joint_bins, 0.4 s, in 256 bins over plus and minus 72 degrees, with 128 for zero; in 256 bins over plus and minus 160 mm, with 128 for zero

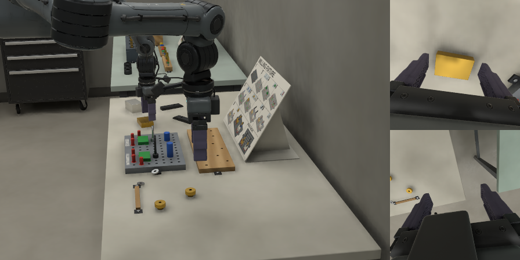R joints 75 67 -86 114 -83 -9 136, 401 -355 307, 0 0 -100, 0 -100 0, 94. L joints 41 74 -105 67 -28 9 -73, 244 645 43, -1 0 -100, 29 -96 0, 94. Torso joints 676. Base. Camera 349 -1533 793, 3 93 -35, 100 -4 -2

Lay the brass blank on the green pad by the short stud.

128 128 128 128 128 128 128 255 124 122 128 120 131 131 129 254 128 128 128 128
